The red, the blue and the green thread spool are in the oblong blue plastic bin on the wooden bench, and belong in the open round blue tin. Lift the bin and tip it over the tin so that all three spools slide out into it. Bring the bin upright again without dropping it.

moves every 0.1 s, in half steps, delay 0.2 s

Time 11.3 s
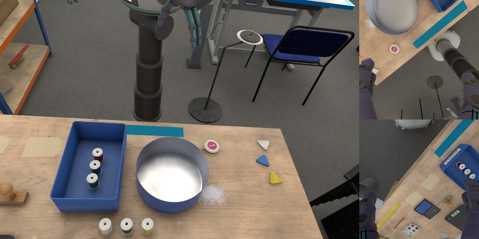C549 R438565393500600500573500432083t500450596i508549597m492549597e437523448 L505563361500600500427500568083t500550596i508451597m492451597e503511415

hold
L496506498498498500500t500496500i500504500m500504500
L489514491492492499500t500493500i500507500m500507500
R500500500 L480526480486486500500t500490500i500510500m500510500
L473536473482482502500t500489500i500510500m500510500
L468544468478478501500t500491500i500511500m500511500
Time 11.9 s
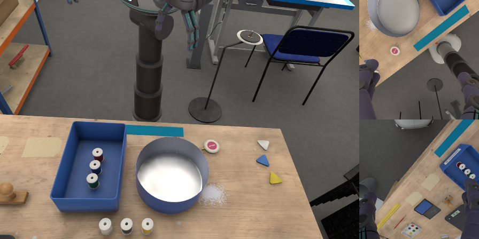C549 R438565393500600500573500432083t500450596i508549597m492549597e437523448 L504565360500600497425502566080t500546596i508455597m492455597e501511415

L464548466475476503500t500493500i500511500m500511500
L464550464475476505500t500495500i500511500m500511500
L464550464475476505500t500495500i500511500m500511500
L464550464473476507500t500494500i500505500m500505500
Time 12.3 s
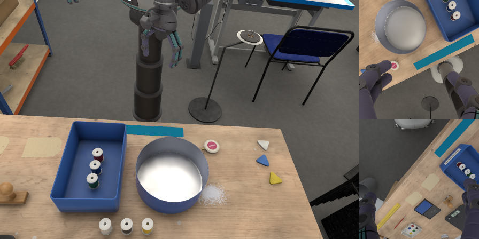C549 R438565393500600500573500432083t500450596i508549597m492549597e437523448 L497574353500598482416510553056t500535596i508467597m492467597e495514413

L464550464473476507500t500493500i500505500m500505500
L462550463475478509500t500492500
L462550463475478511500t500498499i500506499m500506499
L464550464475478511500t500482494i500517495m500517495
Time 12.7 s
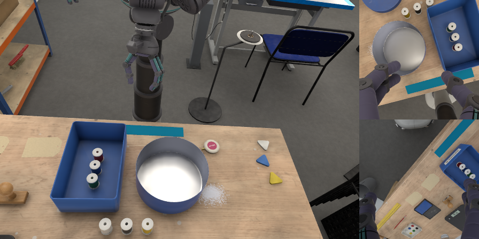C549 R438565393500600500573500432083t500450596i508549597m492549597e437523448 L488586343501592462406515532039t500527597i508477597m492477597e487518409

L464550464475478511500t500497500i500500499m500500499
L464548464474480513500i500496501m500496501
L464548466474480513500
L468544468476482513500
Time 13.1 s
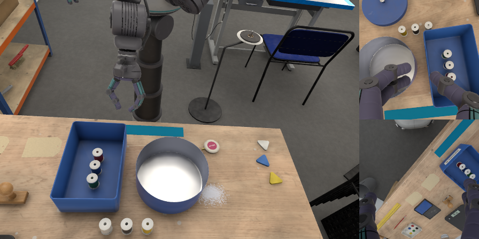C549 R438565393500600500573500432083t500450596i508549597m492549597e437523448 L480597335501584445402511514021t500518595i508485595m492485595e481525403

L473538473480486512500
L478530477485490510500
L484522484487492507500
L489512491491496505500
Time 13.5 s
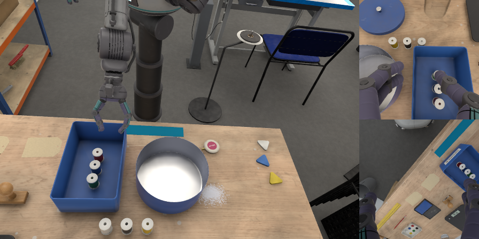C549 R438565393500600500573500432083t500450596i508549597m492549597e437523449 L474606329501574433400503501031t500521596i508479597m492479597e478532395

hold
hold
L502502502t500499500i500501500m500501500
L507512509t500498500
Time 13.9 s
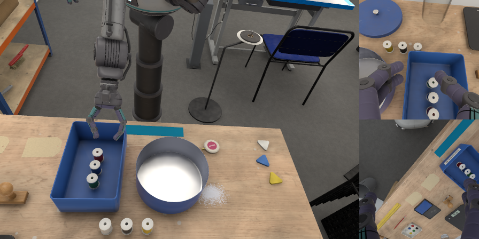C549 R438565393500600500573500432083t500450596i508549597m492549597e437523448 L472608327501571429400500498031t500522596i508479597m492479597e478535392

L514526516t500490497i500507498m500507498
L520546520500498500500t500498500i500501500m500501500
L522566523i500501500m500501500
L516582518
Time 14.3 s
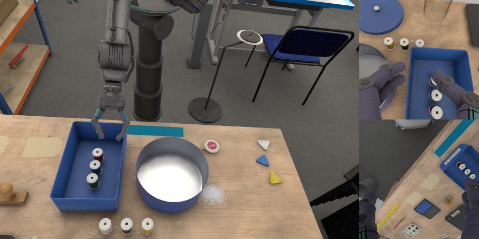C549 R438565393500600500573500432083t500450596i508549597m492549597e437523448 L474612329501571429400500498022t500516595i508483596m492483596e481535389

L511588511
L507584507
L504574504
L502562502
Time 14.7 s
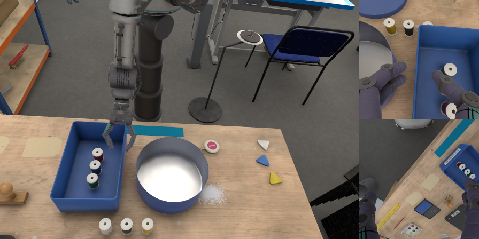C549 R438565393500600500573500432083t500450596i508549597m492549597e437523448 L477630332502571429400500497025t500519596i508482596m492482596e483545379

L500552500
L500540500
L500528500
L502514502
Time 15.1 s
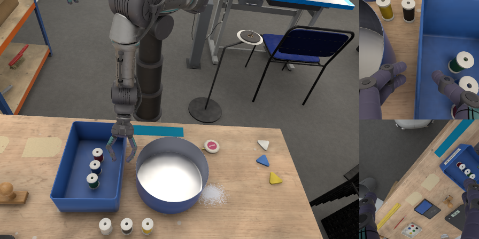C549 R438565393500600500573500432083t500450596i508549597m492549597e437523448 L477643332502571429400500498025t500519596i508482596m492482596e482558375

hold
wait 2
Lt500496500i500503500m500503500
Lt500494500i500504500m500504500
Li500504500m500504500
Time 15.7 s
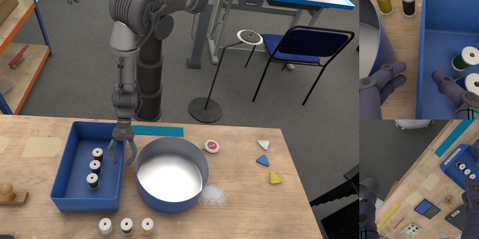C549 R438565393500600500573500432083t500450596i508549597m492549597e437523448 L478646332502571429400500498025t500519596i508482596m492482596e482561375

Lt500494500i500504500m500504500
Lt500494500i500504500m500504500
Lt500494500i500504500m500504500
Lt500494500i500504500m500504500
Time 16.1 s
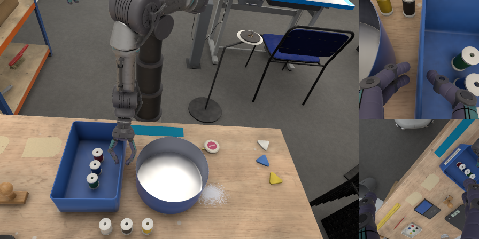C549 R438565393500600500573500432083t500450596i508549597m492549597e437523448 L478646332502571429400500498015t500513596i508486596m492486596e482561375

Lt500494500i500504500m500504500
L500500500t500498499i500504500m500504500
Lt500500499i500505500m500505500
L498492500i500505500m500505500
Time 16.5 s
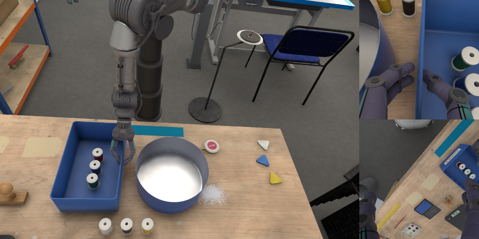C549 R438565393500600500573500432083t500450596i508549597m492549597e437523448 L477645332502571429400500498004t500506597i508491597m492491597e482561375

L494478499i500501500m500503500
L490460499t500485491i500511494m500511494e490464515
L486444500t500473478i500521486m500520486
L482428502t500468467i500527479m500527478
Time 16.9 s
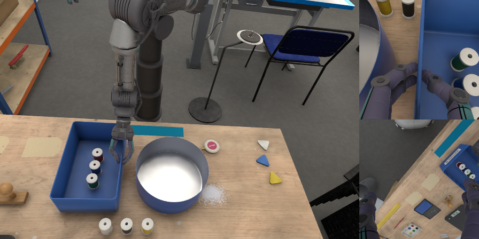C549 R438565393500600500573500432083t500450596i508549597m492549597e437523448 L477644332502571429400500498001t500507596i508494597m492494597e482559375

L480416502t500470468i500525481
L482420500i500523482
L486436500i500523483
L490460501
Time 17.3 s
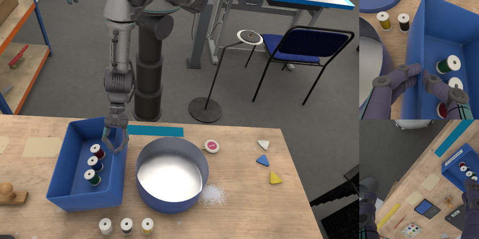C549 R438565393500600500573500432083t500450596i508549597m492549597e437523448 L473629332502571429400500498000t500504595i508497595m492494596e480547381

hold
hold
hold
L502480500501500492500
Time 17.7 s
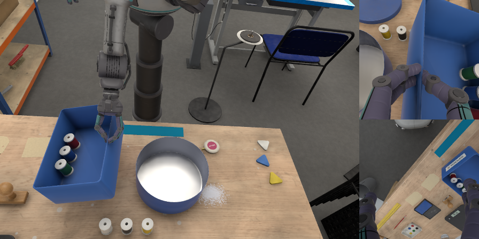C549 R438565393500600500573500432083t500450596i508549597m492549597e437523448 L471620332502571429400500498000t500504595i508497595m492494596e479540386

L504462500502498482500e464490550
L504452500505500476500e465490556
L506448499505502476500e492480531
L508448497505502476500e529464497
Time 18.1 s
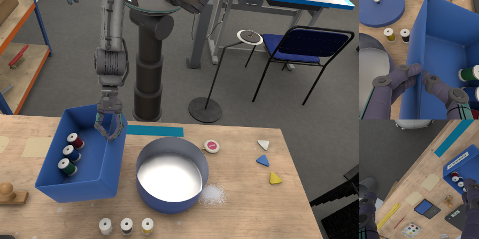C549 R438565393500600500573500432083t500450596i508549597m492549597e437523448 L472617332507571430400507497000t500504595i508497595m492494596e476539391

R502498500 L517444496509500471500e557454475
L529432495517502462500e570456470
L537428494523504456500e565464475
L543436493525508457500
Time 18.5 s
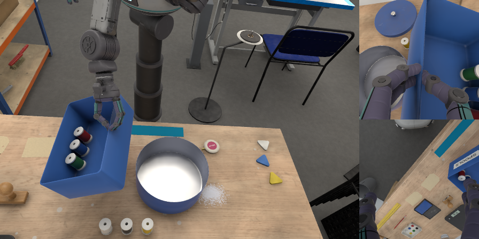C549 R438565393500600500573500432083t500450596i508549597m492549597e437523449 L474606331521571433404527498000t500504595i508497595m492494596e480533392

L549450492527510457500
L552462490527510457500
L554474490525512459500
L557484491525514459500
